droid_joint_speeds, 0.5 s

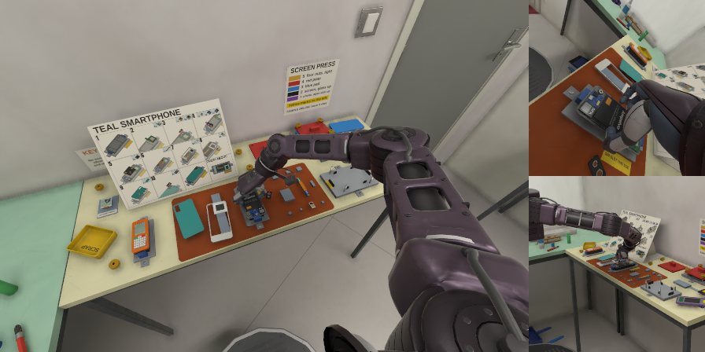R joints 77 42 -104 79 123 -48 -72, 500 -123 26, 0 0 -100, 0 100 0, 30, tips 12 11 91, 13 68 91, 5 38 54, -9 35 49, -18 34 44. Torso joints 612. Base. Head -20 49. Camera 125 -29 579, 62 -23 -75, -34 -94 0

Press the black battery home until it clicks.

[0.03, 0.00, 0.00, 0.02, -0.02, -0.01, 0.04, 0.61, 0.003, 0.000, 0.000, 0.000, 0.000, 0.000, 0.000, -0.001, 0.015, 0.000, -0.002, 0.011, -0.001, -0.001, 0.007, 0.000, 0.000, 0.000, 0.000, 0.00, 0.00]
